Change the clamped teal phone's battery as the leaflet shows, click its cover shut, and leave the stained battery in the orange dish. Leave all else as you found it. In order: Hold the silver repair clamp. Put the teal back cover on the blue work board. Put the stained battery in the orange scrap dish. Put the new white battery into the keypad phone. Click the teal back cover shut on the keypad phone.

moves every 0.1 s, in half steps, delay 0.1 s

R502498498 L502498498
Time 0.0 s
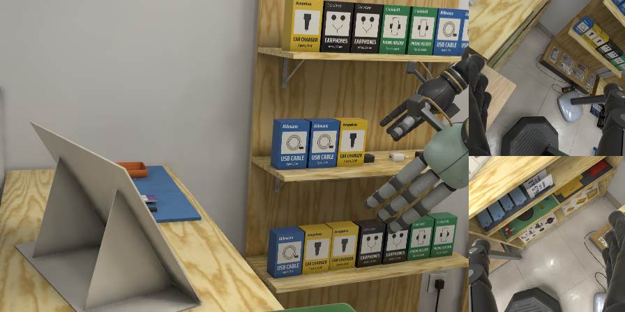C514 R591554573430571505520512597126t500425645i523574647m500574647r477574647e696527610 L566553456472562573566457562126t500576645i523426647m500426647r477426647e620538346

Ri500503499r500503499
Ri500511495r500511495
Ri500517491r500517491
Ri500521487r500521487
Ri500516489r500516489
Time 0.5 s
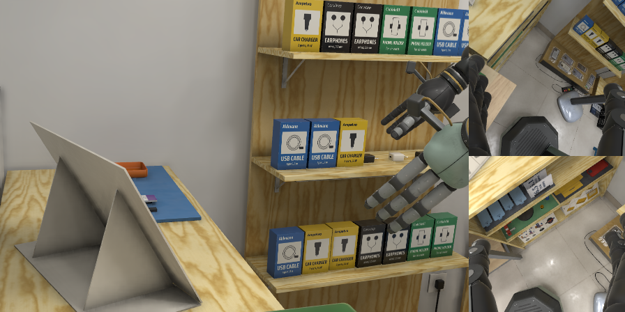C514 R591554573430572505520512597126t500425645i523586641m500574647r477586641e696527610 L566553456472562573566457562126t500576645i523426647m500426647r477426647e620538346

Ri500511492r500511492
Ri500507495r500507495
Ri500505496r500505496
hold
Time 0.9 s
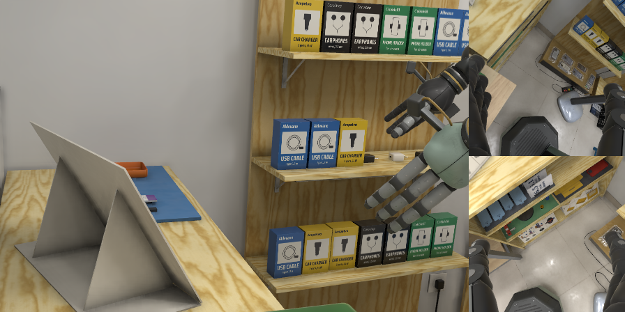C514 R591554573430572505520512597126t500424645i523602630m500574647r477602630e696527610 L566553456472562573566457562126t500576645i523426647m500426647r477426647e620538346

B502498503
Ri500502498r500502498 B506491512
B512482524
B518474536
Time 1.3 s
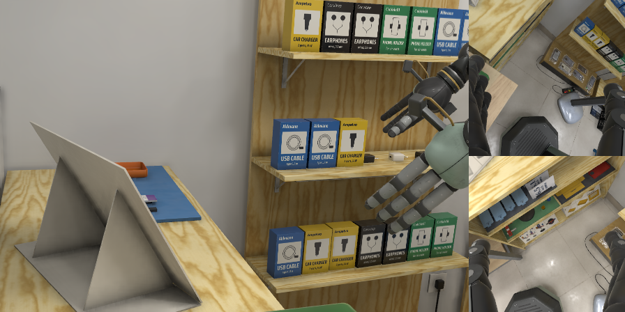C514 R587554572430571504517512598126t500424645i523600631m500574647r477600631e693527611 L565553455470562572564457564126t500576645i523426647m500426647r477426647e621538346

B525466546
B530459555
Ri500503497r500503497 B534454563
B537451570
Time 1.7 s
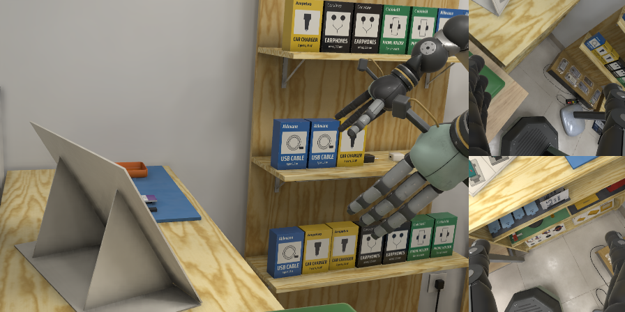C514 R560554570430571493503512599126t500424645i523601631m500574647r477601631e662527623 L555553451460562567554457572126t500576645i523426647m500426647r477426647e627538351

B540448574
B541447576
B541447575
B539449572
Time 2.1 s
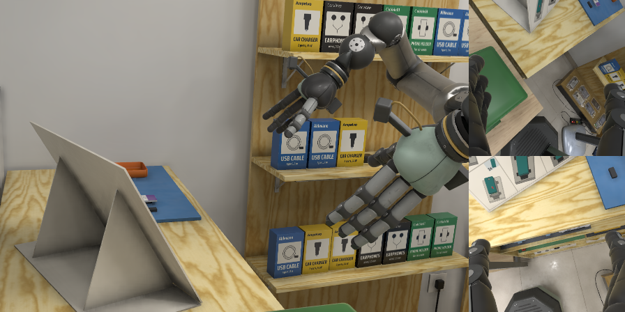C514 R526554561433571480483512598126t500424645i523601631m500574647r477601631e611527632 L545553443447562558539457582126t500576645i523426647m500426647r477426647e636538359

B537452568
B533456562
B529461555
B524468545
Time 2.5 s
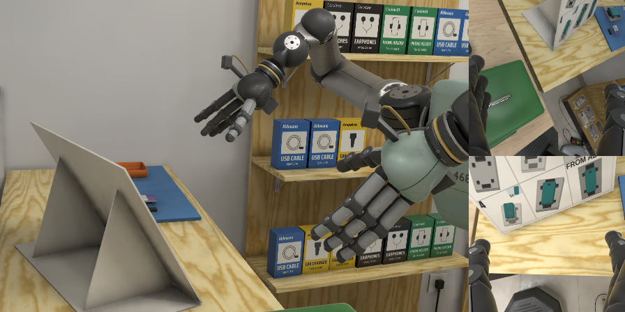C514 R493555544439572466464512592126t500424645i523600631m500574647r477600631e561527631 L535553432437562546521457588126t500576645i523426647m500426647r477426647e642538369

B518476534
B511483523
B504492510
B501494502
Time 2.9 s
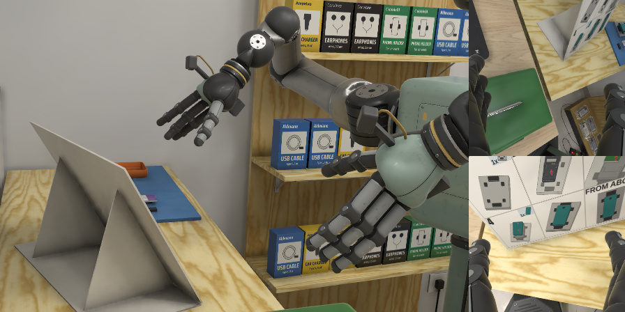C514 R477555531443572460454512588126t500424645i523600631m500574647r477600631e536527626 L531553425432563539511457590126t500576645i523426647m500426647r477426647e645538374

B500486500
B499472500
B499460500
B499449500
